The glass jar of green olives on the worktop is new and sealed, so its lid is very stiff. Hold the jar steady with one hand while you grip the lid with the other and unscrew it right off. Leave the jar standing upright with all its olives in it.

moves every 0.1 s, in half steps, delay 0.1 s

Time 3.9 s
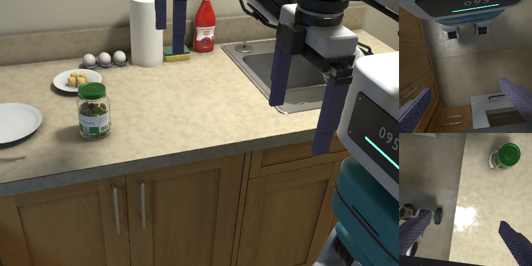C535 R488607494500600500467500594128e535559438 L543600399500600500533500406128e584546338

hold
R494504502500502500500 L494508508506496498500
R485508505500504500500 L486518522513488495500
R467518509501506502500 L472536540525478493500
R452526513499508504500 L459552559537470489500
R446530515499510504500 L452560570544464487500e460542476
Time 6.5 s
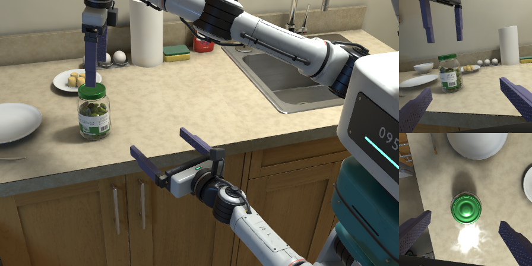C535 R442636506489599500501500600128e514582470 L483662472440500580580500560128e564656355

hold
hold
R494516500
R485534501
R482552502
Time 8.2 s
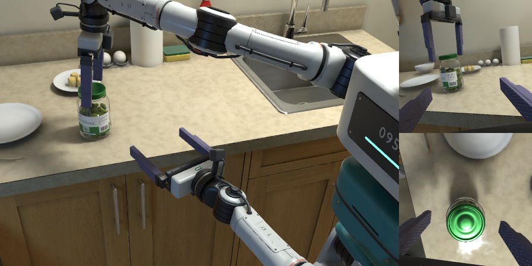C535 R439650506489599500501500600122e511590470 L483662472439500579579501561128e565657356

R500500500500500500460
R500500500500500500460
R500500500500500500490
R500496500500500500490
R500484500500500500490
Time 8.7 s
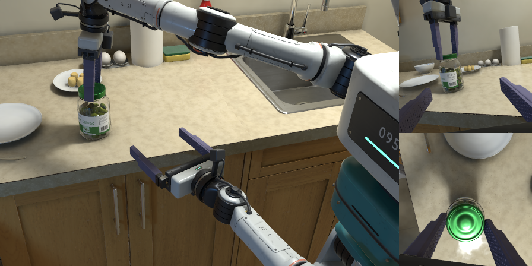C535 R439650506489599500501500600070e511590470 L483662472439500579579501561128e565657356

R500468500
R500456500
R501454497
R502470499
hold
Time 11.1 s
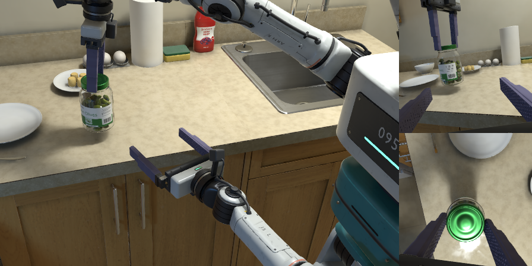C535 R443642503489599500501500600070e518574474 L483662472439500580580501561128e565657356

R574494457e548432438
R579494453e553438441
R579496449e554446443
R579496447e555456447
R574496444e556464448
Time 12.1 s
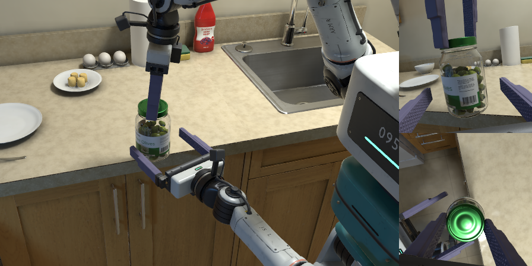C535 R482642473489599500501500600070e549546441 L483662472439500580580501561128e565657356

R528496460e529498473
R517498477e516500486
R509498490e509500495
Re502500499
hold
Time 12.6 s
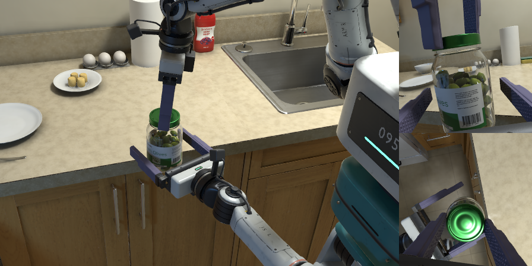C535 R488642465490599500501500600070e557546434 L483662472439500579579501561128e565657356

hold
L500500500500500500460
L500500500500500500460
L502498499502500499460
hold
L500500500500500500500
L500500500500500500460
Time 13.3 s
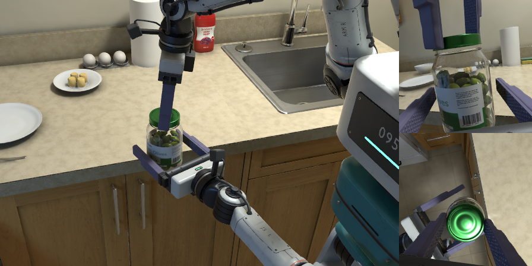C535 R488642466490599500501500600070e557546434 L483662472439500579579500561102e565657356

L500500500500500500460
L500500500500500500490
L500500500500500500490
L502500499500500500490
hold
hold
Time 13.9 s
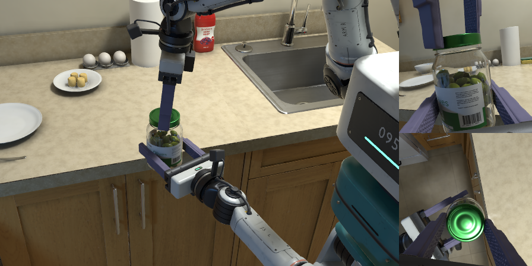C535 R488642465490599500501500600070e557546434 L483662472439500579579500561080e565657356

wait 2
R500494500500494500500
R500494500500486500500
R502494499500476500500
R502494499500466500500
R502494499502452499500e501484534
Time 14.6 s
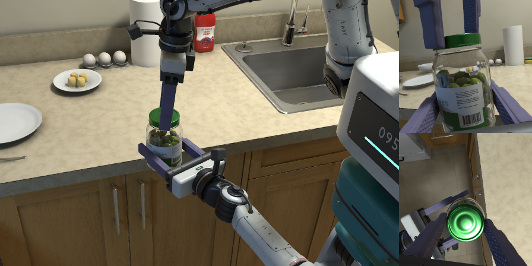C535 R488642465489599499491500600070e557545435 L482662472437500578578500563080e565657356

R501494497502440499500e498488530
R502494499500430500500e492498513
R502494499500420500500e487504505
R499494498500410500500e485506505
R500496500500404500500e483506506 L500500500
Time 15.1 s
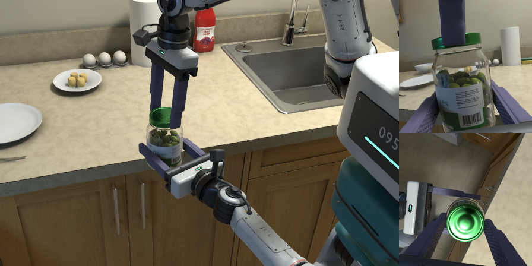C535 R488642465493599493434500575070e555543440 L483662472439500579579500561080e565657356

R502496499501402502500e482508504
R502494499501402502500e482510498
R502494499500402500500e481514494
R502496499500400500500e482512498
R502496499501400502500e487508500
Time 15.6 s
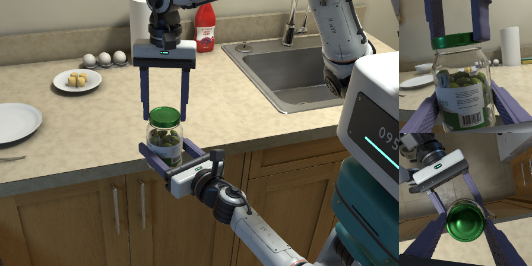C535 R488642465501599490400500490070e550546441 L483662472439500579579500561080e565657356

R502496499501402502500e490506501
R502496499500402500500e491506499
R500496500500402500500e492506496
R502496499500402500500e497506492
R502496499500402500500e501502496
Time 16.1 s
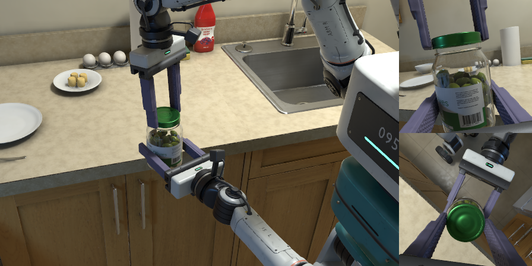C535 R488642465509599495450500413070e546548440 L483662472439500579579500561080e566657356

R502496499500402500500e503502490
R501496502500402500500
R500496500500402500500e509496495
R501494502500402500500
R502496499500400500500e515494495
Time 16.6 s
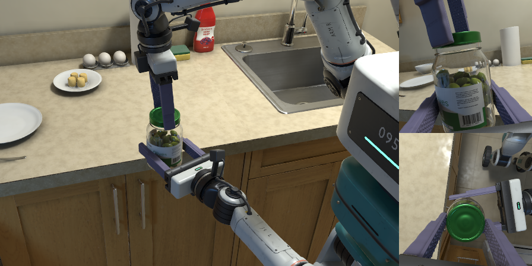C535 R488641465509599505542500409070e548548439 L483662472439500579579500561080e566657356

R503496501500402500500e517494494
R500496500499402498500e516492497
R500496500499402498500e517490500
R500496500500402500500e518490498
R502496499500404500500e520492495
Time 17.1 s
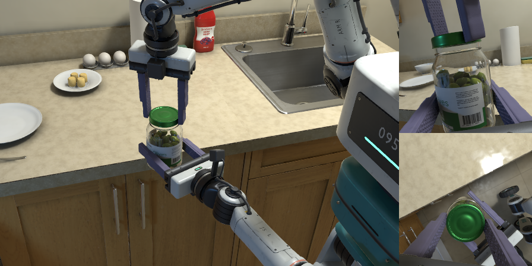C535 R488641465502599510598500481070e552546438 L483662472439500579579500561080e565657356

R502494499499416498500e514494497
R502496499499432498500e510496499
R500496500500452500500
R502494499500470500500e506496500
R502490499500484500500
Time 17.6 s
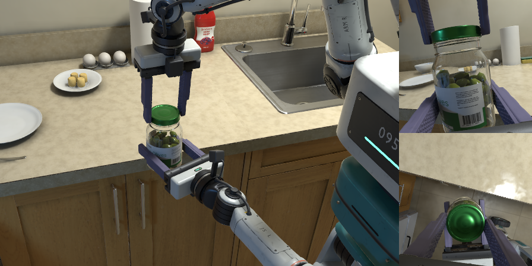C535 R488640465495599509589500545070e557544438 L482662472439500579579500561080e566657356

R500488500
R500492500
hold
hold
R502486506500504500500
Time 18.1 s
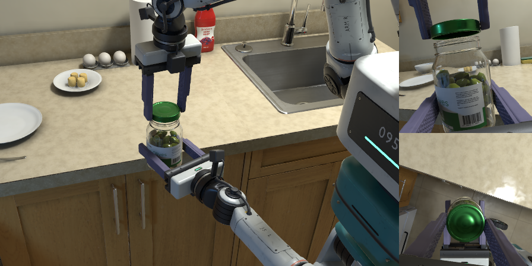C535 R488638466495599509587500549070e558543437 L483662472439500579579500561080e566657356

R502474518500506500500
R504482547500510500500
R506494578500516500500
R507502593500518500500e475502530
R508506595502516499500e468508524
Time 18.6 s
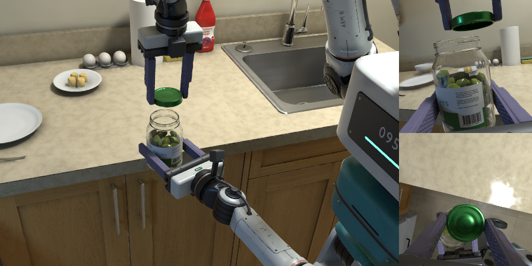C535 R489635479496600509592500540070e557542442 L483662472439500580580500561080e566657356

R507512593502516499500e466508531
R507520591502518499500e466506542
R506538583503518501500
R506558570503518501500
R505574549503516501500
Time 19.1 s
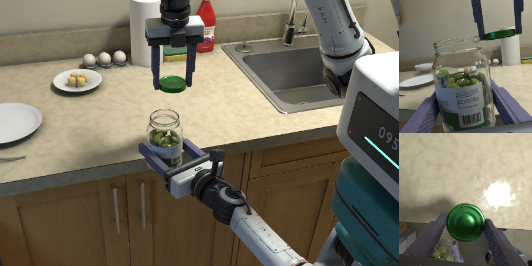C535 R490642503498600509597500524070e547544453 L483662472439500580580500561080e565657356

R502586531502516499500
R501592515500516500500
R501592504501514502500
R502588499501508502500
R502582499
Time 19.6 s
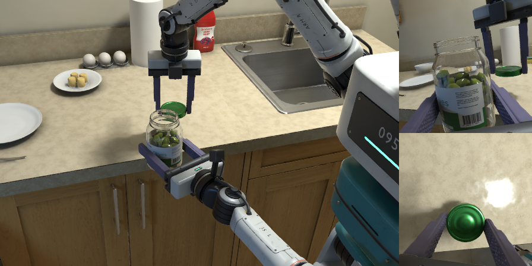C535 R491667509500599510600499510070e534552460 L483662472439500580580500561080e565657356

R500566500
R499546498
R499526498
R502512499
hold
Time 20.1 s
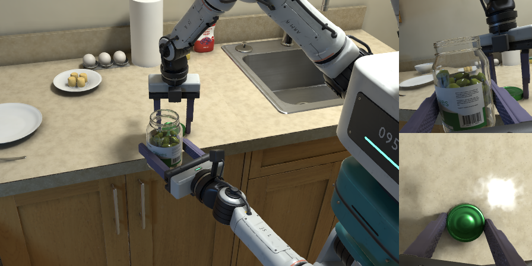C535 R491681509499599510600500510070e527559465 L483662472439500580580500561080e565657356

R502502499
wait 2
R502506499500500500540
R502506499500500500540
R502506499499500498540
R503506501499500498540
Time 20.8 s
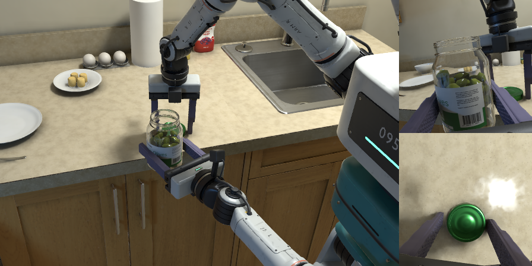C535 R490681509498599511600501510093e527559465 L483662472439500580580500561080e566657356

R509506501500500500524
R507506502500500500500
R509506501
hold
R507496502
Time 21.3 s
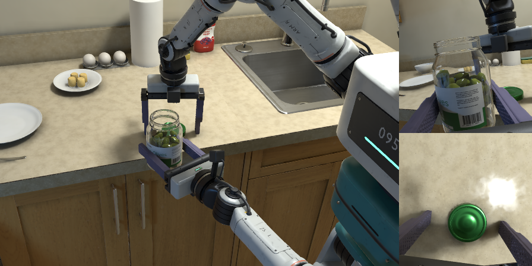C535 R490681509499599510600500509127e527559465 L483662472439500580580500561080e566657356

R505478502
R500448500
R502420499
R502404499500494500500e541462473
R500400500500486500500
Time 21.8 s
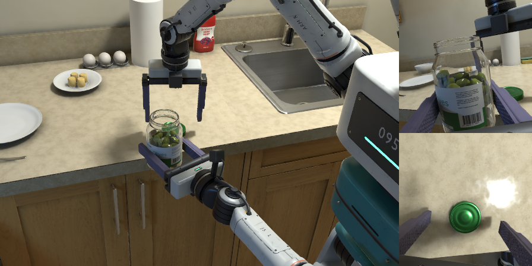C535 R491668509499599510599500510128e532554462 L483662472439500580580500561080e566657356

R497400492500482500500
R498402484499480498500
R498414465499480498500
R496430440500480500500
R495452419500480500500
